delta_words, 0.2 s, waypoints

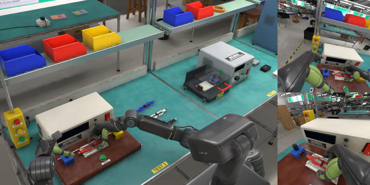R -162 960 868, -43 76 -48, -75 -1 66, 30, tips 14 16 124, 15 78 125, 6 44 74, -10 41 65, -22 40 57. L -257 793 689, 41 66 63, 84 -1 -54, 96, tips 15 12 123, 21 -106 124, 4 -106 125, -13 -107 122, -28 -104 102. Camera 1021, 3 60 80, 100 -5 0

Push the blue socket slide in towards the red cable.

R left 1 up 10 near 1 tipaway 0t500499500i500500500m500500500r500499501l501499503 L right 0 tipaway 0
